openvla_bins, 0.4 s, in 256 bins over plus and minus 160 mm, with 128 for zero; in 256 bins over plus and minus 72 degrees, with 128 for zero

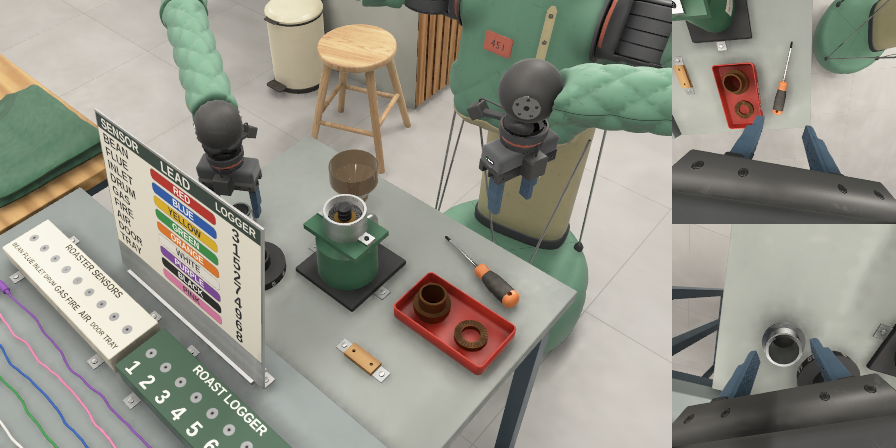R -196 -32 1329, 6 69 72, 97 12 -19, 70. L 282 -42 1077, 5 68 73, 87 -39 30, 54. Camera 989, -5 -69 -72

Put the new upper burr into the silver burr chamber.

129 133 135 128 128 128 163 128 128 128 128 128 128 125
